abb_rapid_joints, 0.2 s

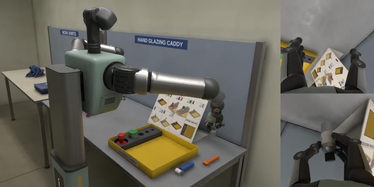R joints 84 43 -109 72 -32 5 -3, 739 -259 124, 47 32 -82, -58 82 -1, 31, tips 0 -22 143, 23 20 146, 0 26 147, -23 15 144. L joints 121 64 -125 119 -72 0 -9, 488 347 240, 17 0 -98, 86 49 15, 126, tips 0 76 145, 23 -74 147, 0 -74 147, -23 -74 147. Torso joints 831. Base. Camera -500 -1022 772, 61 74 -30, 77 -63 1
T_ROB_R: MoveAbsJ [84.5,42.9,-109.0,71.8,-32.0,4.6,-2.8], vmax, fine, tool0;
T_ROB_R: g_MoveTo 30.9;
T_ROB_R: Set_thumb [0.0,-22.1,143.5];
T_ROB_R: Set_index [23.0,20.0,146.0];
T_ROB_R: Set_middle [0.0,26.5,147.1];
T_ROB_R: Set_ring [-23.0,14.8,144.4];
T_ROB_L: MoveAbsJ [121.3,64.3,-125.1,119.3,-71.9,0.1,-8.6], vmax, fine, tool0;
T_ROB_L: g_MoveTo 126.1;
T_ROB_L: Set_thumb [0.0,75.7,144.9];
T_ROB_L: Set_index [23.0,-74.0,146.6];
T_ROB_L: Set_middle [0.0,-74.0,146.6];
T_ROB_L: Set_ring [-23.0,-74.0,146.6];
Set_torso [830.5];
Set_base [0.0,0.0,0.0];

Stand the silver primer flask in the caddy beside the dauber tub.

T_ROB_R: MoveAbsJ [87.4,50.3,-109.4,85.6,-34.0,-0.6,-1.1], vmax, fine, tool0;
T_ROB_R: g_MoveTo 15.9;
T_ROB_R: Set_thumb [0.0,0.4,134.5];
T_ROB_R: Set_index [23.0,7.0,141.8];
T_ROB_R: Set_middle [0.0,4.7,140.7];
T_ROB_R: Set_ring [-23.0,9.4,142.5];
T_ROB_L: MoveAbsJ [121.4,64.2,-125.1,119.2,-72.0,0.2,-8.6], vmax, fine, tool0;
Set_torso [829.3];
Set_base [-0.1,0.3,0.0];
